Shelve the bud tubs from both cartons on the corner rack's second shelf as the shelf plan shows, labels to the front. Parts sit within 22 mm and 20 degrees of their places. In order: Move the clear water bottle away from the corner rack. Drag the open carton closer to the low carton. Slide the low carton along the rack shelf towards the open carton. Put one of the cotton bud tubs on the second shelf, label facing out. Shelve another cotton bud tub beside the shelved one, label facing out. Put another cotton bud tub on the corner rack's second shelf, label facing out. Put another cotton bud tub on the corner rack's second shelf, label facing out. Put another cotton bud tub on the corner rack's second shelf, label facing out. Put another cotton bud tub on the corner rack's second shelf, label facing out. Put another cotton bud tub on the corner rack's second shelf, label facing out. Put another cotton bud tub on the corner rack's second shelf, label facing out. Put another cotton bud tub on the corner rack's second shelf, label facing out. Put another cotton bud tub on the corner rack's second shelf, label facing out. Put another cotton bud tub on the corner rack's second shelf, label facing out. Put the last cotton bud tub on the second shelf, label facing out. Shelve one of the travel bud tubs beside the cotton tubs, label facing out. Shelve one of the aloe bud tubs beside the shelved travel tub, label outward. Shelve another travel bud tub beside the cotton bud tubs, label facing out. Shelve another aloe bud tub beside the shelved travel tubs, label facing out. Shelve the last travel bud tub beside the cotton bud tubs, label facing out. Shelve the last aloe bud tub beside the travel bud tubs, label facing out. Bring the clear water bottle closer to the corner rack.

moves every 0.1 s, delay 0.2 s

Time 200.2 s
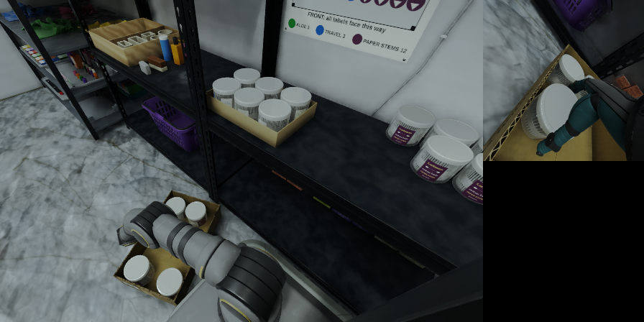C547 R416731360500600500546500589081t513481599i517595601m503595602e453624313 E452547

Rt500504502m500495501
Rt500507503i500501499m500495500
Rt500505502m500501500
Rt500503501i501500500m500498501
Rt500507502i500496502m500494501
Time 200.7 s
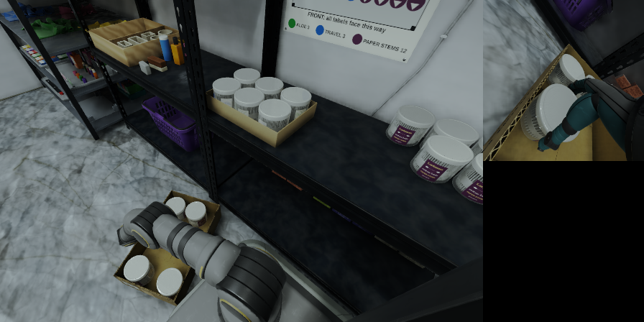C547 R416731360500600500546500589081t513485601i517595600m503589605e453624313 E452547

Rt500512502i500492503m500491501
Rt500514503i500491503m500491501
R500496500m500490501
R500490500
R500479500e500479505
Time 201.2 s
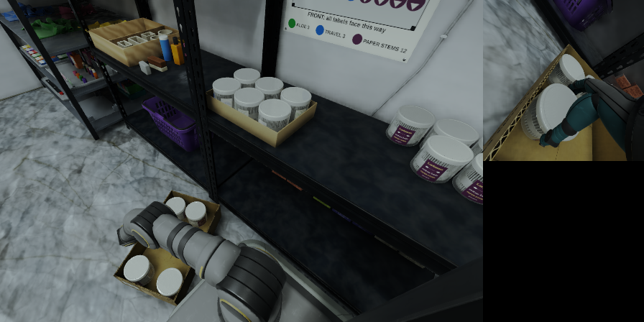C547 R416731360500600500545500589081t513490602i518592601m503589605e453624313 E452547

R500465500i499495502
R500452500
R500440501
R500438501
R500442500
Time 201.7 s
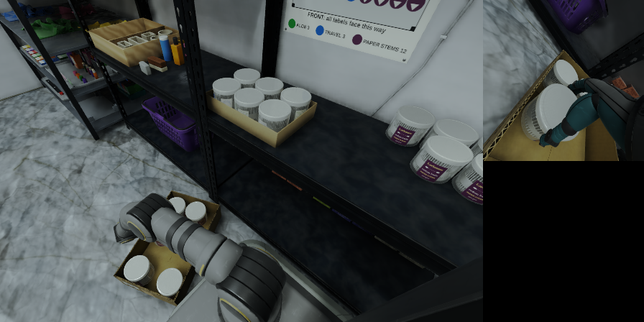C547 R416723359500600500545500589081t513490603i518592602m503588605e453615314 E452547

R500456500
R500473500
R501488500
hold
hold
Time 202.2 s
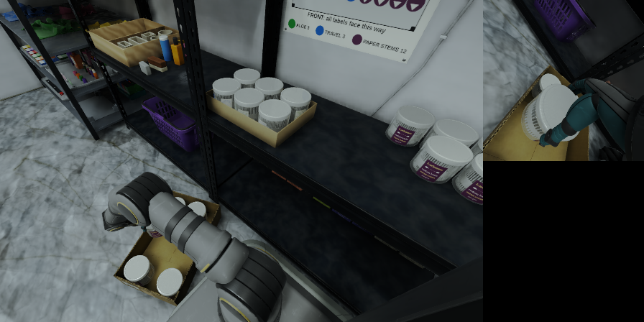C547 R416703360500600500545500589081t513490603i518592602m503589605e455597314 E452547

hold
R512483504499505499500e509486505
R524466507499510499500e517471506
R537445511498515499500t498512502m502490501e527455506
R543434511498517498500e533448502
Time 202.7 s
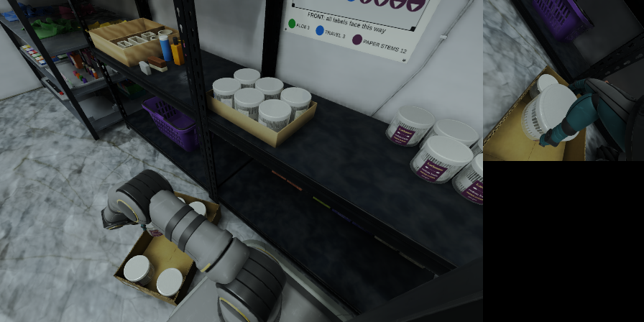C547 R418700360501600500547500588081t513490603i518592602m503588605e456596314 E452547

R546426509498517498500e538445497
R547423506498517498500
R546420503499516499500
R545419501499515499500
R544419499499513499500
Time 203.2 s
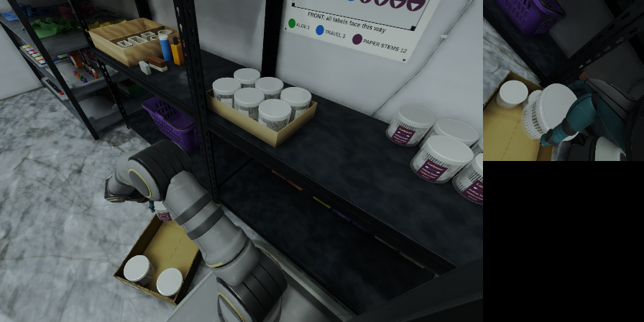C547 R434673364502600497565501576081t512491603i518592602m504589605e468576315 E452547

R544419497499513499500
R545420495499512499500
R546420494500512500500
R548421494500511500500t500510502
R549422493500511500500
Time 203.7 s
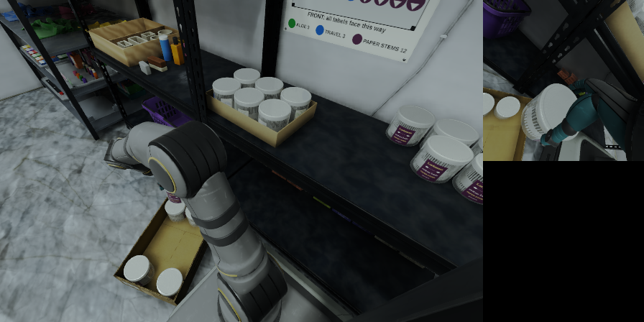C547 R450645363501600497577501564081t512491603i518592602m504589605e485559304 E452547

R551424493499511500500
R553425493499511500500
R556428493500511500500
R560430493500511500500
R563434494500511500500
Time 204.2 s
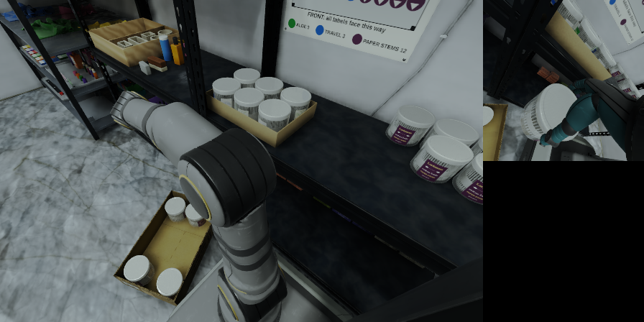C547 R471612361500600497586502551081t512490602i518592602m504589605e500551290 E452547

R567438494500510501500
R571444495500510501500
R575449496500510501500
R579456497499511500500
R583462499499511500500
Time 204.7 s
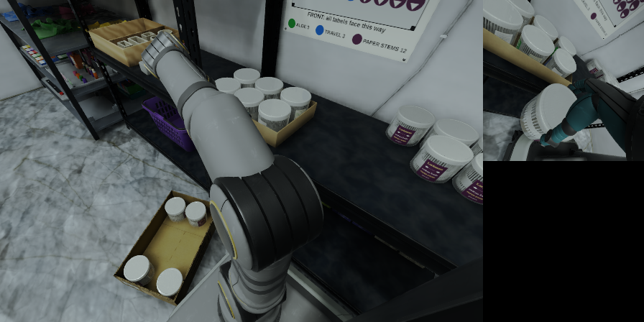C547 R497587359498600497593503538081t512490602i518592602m504589605e509549279 E452547

R585469500500510500500
R588477501500509500500
R589485502500508500500
R590492503500508500500
R590499504501507499500
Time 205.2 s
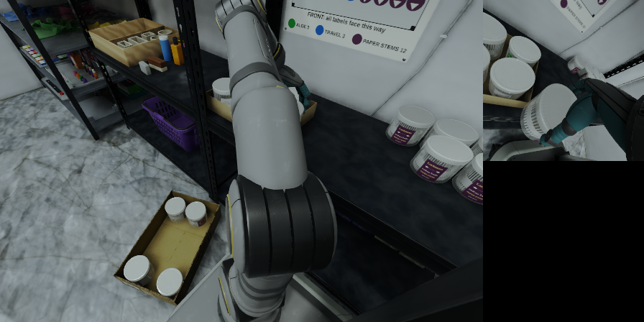C547 R530574358496600497597504525081t512490602i518592602m504589605e512549276 E452547

R590506505501507499500
R589512505501506498500
R589518505501505498500
R587523505502503497500
R586527505502502496500
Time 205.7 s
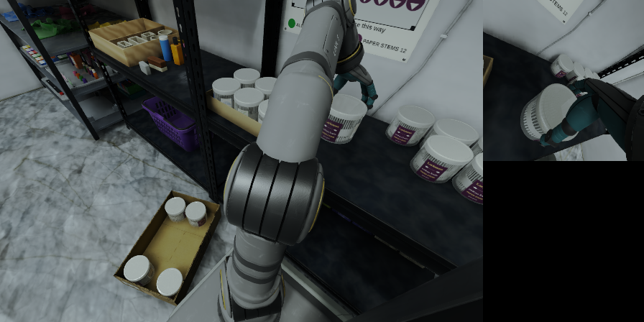C547 R565575360496600497599505515081t512490602i518592602m504589605e512549284 E452547

R580531505502501496500t500510502m500489501
R573533505
R560534506
R547532506501500498500
R532527505
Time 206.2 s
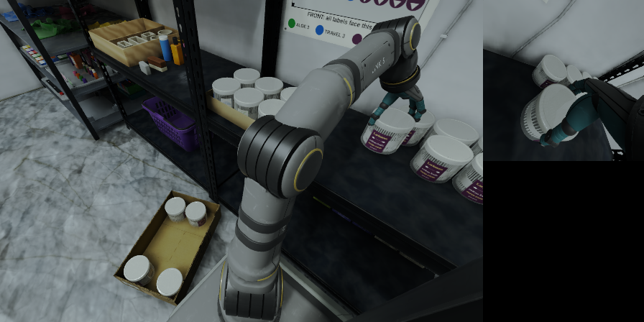C547 R594584362499600499599501513081t513490602i518592602m503588605e516553301 E452547

R520522504
R510514503
hold
hold
hold
